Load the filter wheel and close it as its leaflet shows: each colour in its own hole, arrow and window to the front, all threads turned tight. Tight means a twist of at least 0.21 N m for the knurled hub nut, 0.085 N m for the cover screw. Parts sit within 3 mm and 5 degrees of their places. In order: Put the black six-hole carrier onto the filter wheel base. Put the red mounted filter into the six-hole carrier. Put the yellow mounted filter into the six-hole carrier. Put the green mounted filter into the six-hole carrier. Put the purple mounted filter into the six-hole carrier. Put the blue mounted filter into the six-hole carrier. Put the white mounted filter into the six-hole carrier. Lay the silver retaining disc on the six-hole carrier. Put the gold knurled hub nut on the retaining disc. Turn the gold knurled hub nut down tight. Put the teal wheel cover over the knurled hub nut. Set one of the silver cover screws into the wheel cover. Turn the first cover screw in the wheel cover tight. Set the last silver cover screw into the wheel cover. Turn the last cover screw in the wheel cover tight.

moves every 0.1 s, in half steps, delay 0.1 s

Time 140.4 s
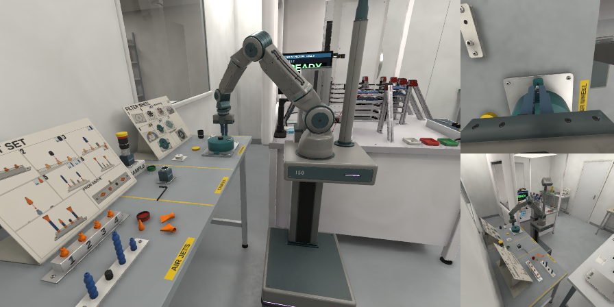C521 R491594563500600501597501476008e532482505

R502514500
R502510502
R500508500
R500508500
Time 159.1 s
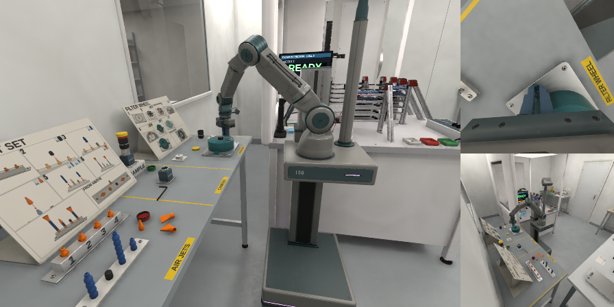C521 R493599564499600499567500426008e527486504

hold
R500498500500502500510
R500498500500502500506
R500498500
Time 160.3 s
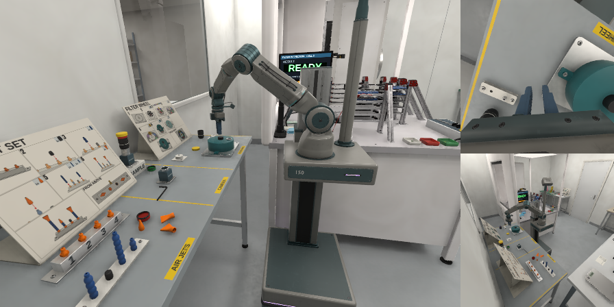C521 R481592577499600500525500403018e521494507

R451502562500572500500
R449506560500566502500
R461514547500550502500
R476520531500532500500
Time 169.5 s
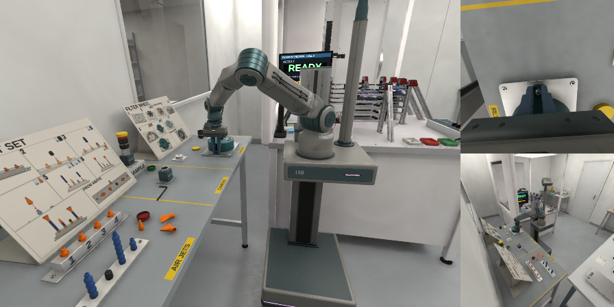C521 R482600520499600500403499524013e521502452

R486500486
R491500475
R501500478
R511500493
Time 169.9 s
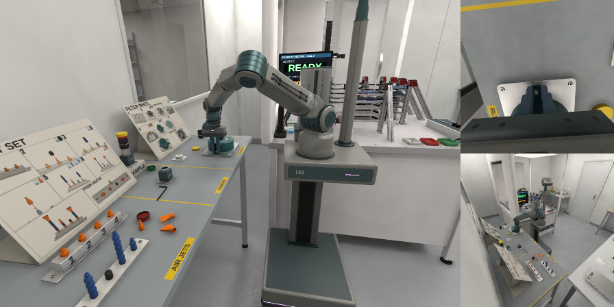C521 R481600519500600500403500524014e521504451

R516498516
R509498525
R497500522
R487500504
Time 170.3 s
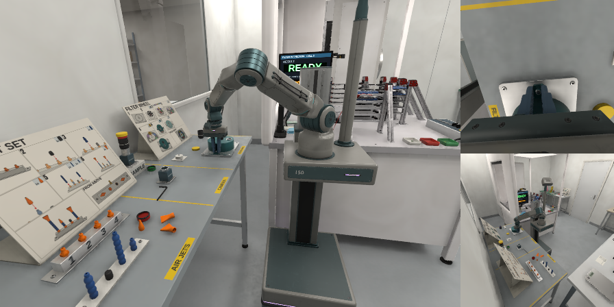C521 R482600521499600500403499524013e520503453

R484500484
R489500474
R501500478
R511500493e508498487
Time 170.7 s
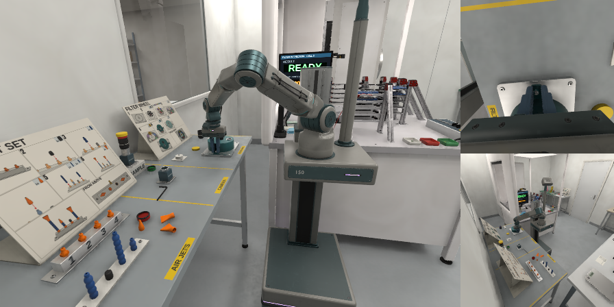C521 R481600519500600500403500524013e521503451

R516500514e500500502
R509500525
R497500522
R487498506
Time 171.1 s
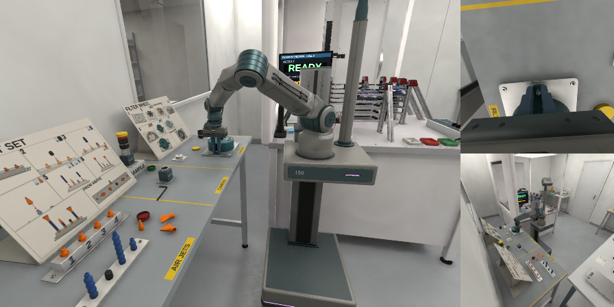C521 R482600520499600500403499524013e521503452

R484500484502500500500
R491500475
R503500478
R511500493
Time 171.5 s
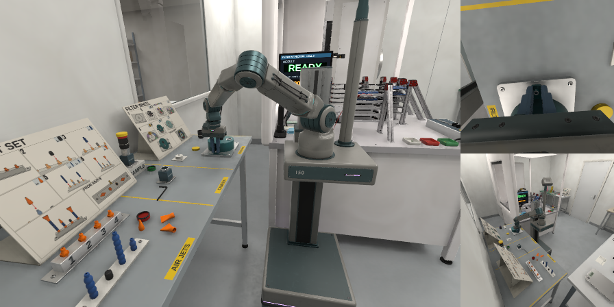C521 R481600518500600501403500524013e522503450

R514498514
R509498525
R499500522
R489500507
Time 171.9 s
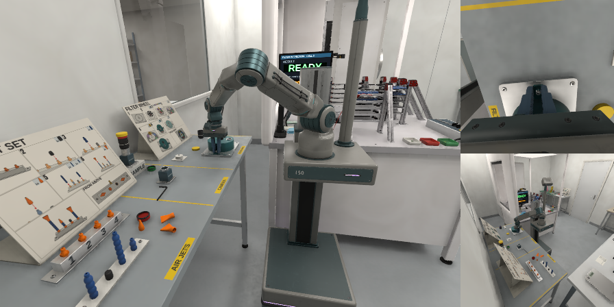C521 R482600521499600500403499524013e521503452

R484500486
R489500474
R501500478
R511500493
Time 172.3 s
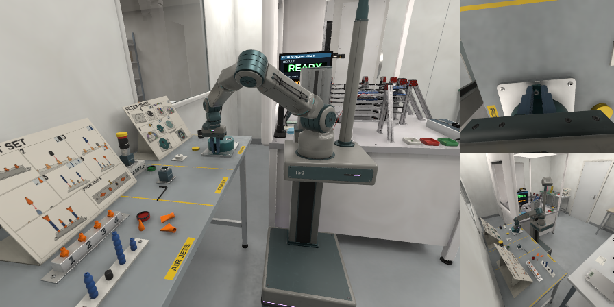C521 R481600519500600501403500524014e521503451

R516500514e497498506
R509500525e488506514
R497500522
R487498506
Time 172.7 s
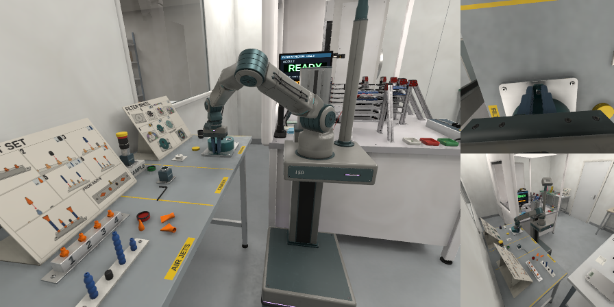C521 R482600521499600500403499524013e521503452

R484500484
R489500474
R501500478
R513500494
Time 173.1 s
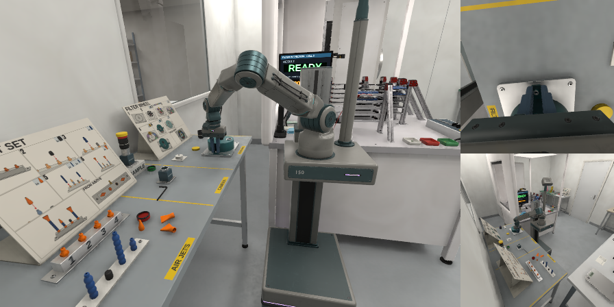C521 R481600519500600500403500524014e521504451

R516500514
R509498525
R497500522
R489500507
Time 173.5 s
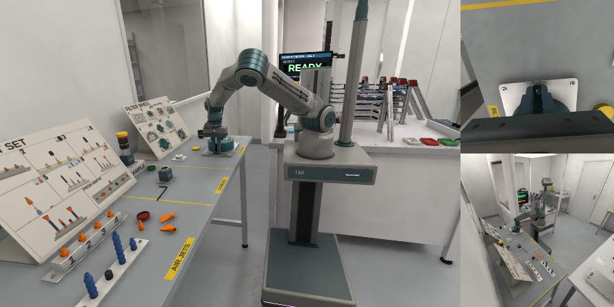C521 R482600520499600500403499524014e521502452

R484500484
R485500474
R488500482
hold
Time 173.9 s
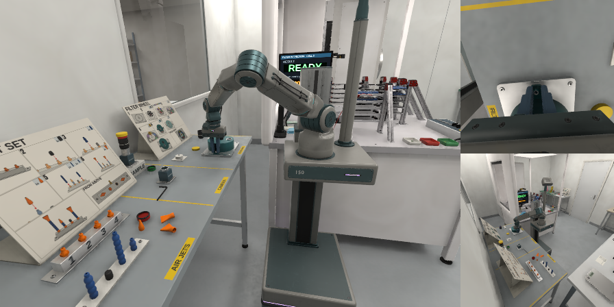C521 R481600519500600501403500524014e521503451

hold
R503500496
R513500496e507496491
R515500508
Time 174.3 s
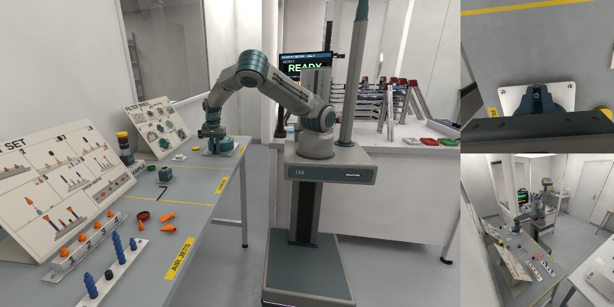C521 R481600518500600500403500524013e522503450

R511498524
R503498525
R490500513
R485500490
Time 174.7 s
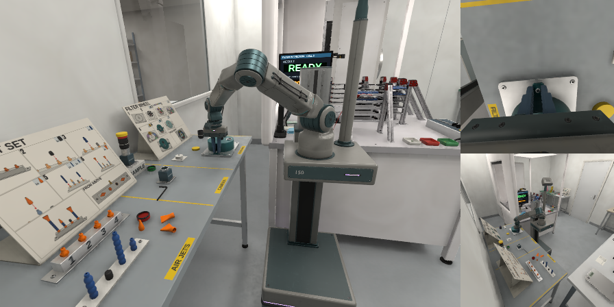C521 R482600521499600500403499524013e521503452

R487500476
R497500475
R510500487
R515500508
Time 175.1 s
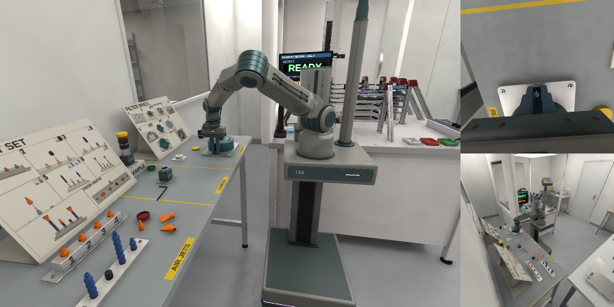C521 R481600518500600501403500524013e521503450

R513498526
R502498527
R490500513
R485500490e495514491
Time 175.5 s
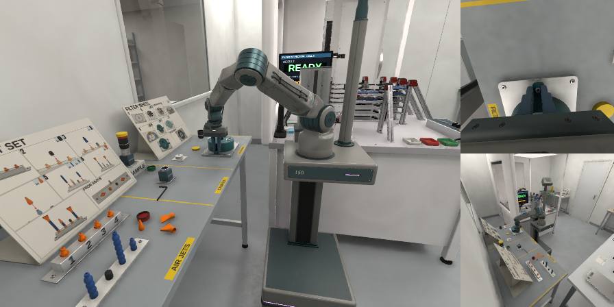C521 R482600522499600500403499524013e520503453

R487500474
R497500475
R510500487
R515500510
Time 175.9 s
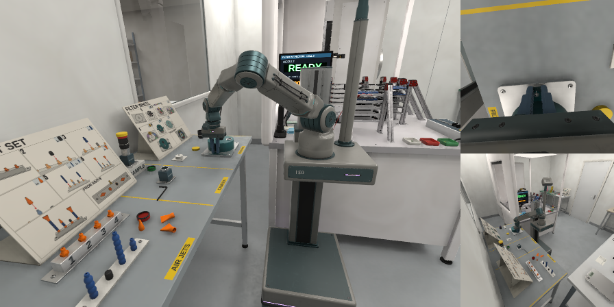C521 R481600518500600501403500524013e521504450

R511498524
R503498525
R490500513
R485500492
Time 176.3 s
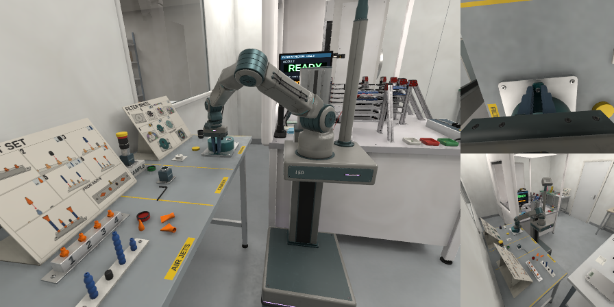C521 R482600521499600500403499524013e521503452

R487500476
R497500475
R510500487
R515500508
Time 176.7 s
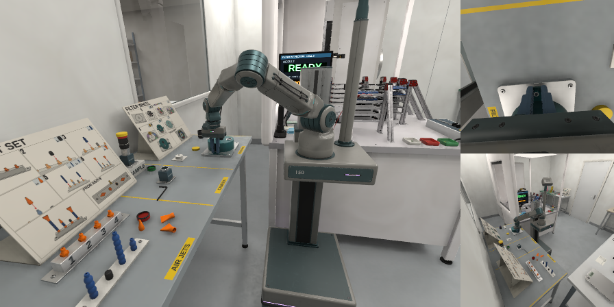C521 R481600518500600501403500524013e521503450

R511498524
R503500525
R490500513
R485500490e495514491
